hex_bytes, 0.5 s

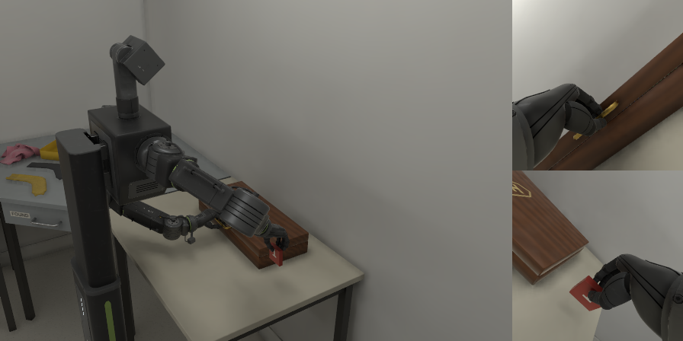R 76 900 1332, 10 99 8, 77 -13 62, 9, tips 13 30 103, 17 53 105, 3 52 104, -11 51 102, -23 50 92. L -114 980 1600, 65 65 40, -55 76 -34, 0, tips 13 -34 103, 17 -46 105, 3 -46 104, -10 -47 102, -23 -45 92. Base. Camera 1048, 1 42 91, 100 -2 0

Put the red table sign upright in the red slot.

800800800800800800FEA80080080080080080080A7F07F38008008008008008007F875578B7C27F67FDFFF8008008008008008008008008008057F47FF800800800800800800
